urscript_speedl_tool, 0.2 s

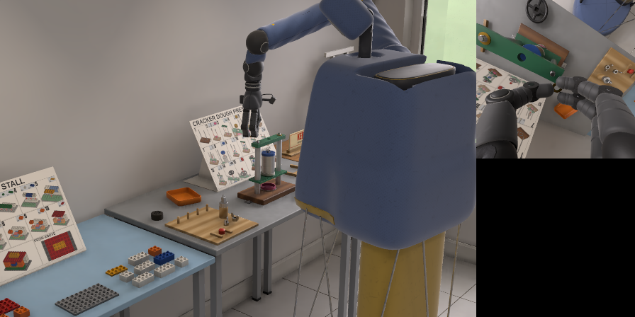R 56 820 2710, 0 100 -1, -27 -1 -96, 4, tips 0 -15 159, 15 10 160, -15 14 161. Base. Camera 1815, 0 32 95, 100 0 0

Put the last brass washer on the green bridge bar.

speedl(in_tool([0.025, -0.044, 0.007, 0.00, 0.00, 0.00]), a=5)
rq_move(254)
set_thumb([0.000, 0.000, 0.000])
set_index([0.000, 0.000, 0.000])
set_middle([0.000, 0.000, 0.000])
set_base([0.000, 0.000, 0.00])
